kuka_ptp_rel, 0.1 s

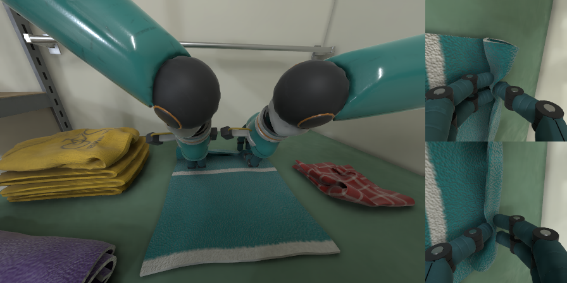R joints 76 48 -82 113 24 -71 90, 545 -88 895, 73 9 -67, 67 8 74, 0, tips 0 -12 145, 12 5 146, -12 6 146. L joints 105 31 -112 107 40 -70 -54, 533 40 895, 73 6 -68, 68 7 73, 0, tips 0 7 145, 12 -10 146, -12 -10 146. Torso joints 482. Base. Head 0 24. Camera 201 0 1071, 91 0 -41, 0 -100 0

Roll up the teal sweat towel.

R: PTP_REL {A1 -0.24, A2 0.06, A3 -0.04, A4 0.46, A5 -0.30, A6 -0.31, A7 0.22}
R: GRIP(0.0)
L: PTP_REL {A1 -0.15, A2 -0.21, A3 0.01, A4 0.43, A5 -0.28, A6 -0.76, A7 0.66}
L: GRIP(0.0)
